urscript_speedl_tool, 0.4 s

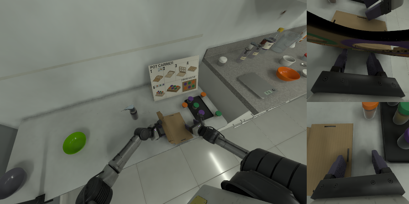R 278 763 284, -38 66 65, 88 3 48, 69. L 63 746 230, 76 58 28, 35 0 -94, 52. Base. Camera 789, 0 85 53, 100 0 0

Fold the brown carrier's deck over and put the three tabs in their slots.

speedl(in_tool([0.000, 0.000, 0.000, 0.00, 0.00, 0.00]), a=5) # right
rq_move(65) # right
speedl(in_tool([0.111, -0.001, 0.058, 0.00, -0.04, -0.01]), a=5) # left
rq_move(4) # left
set_base([0.000, 0.000, 0.000])
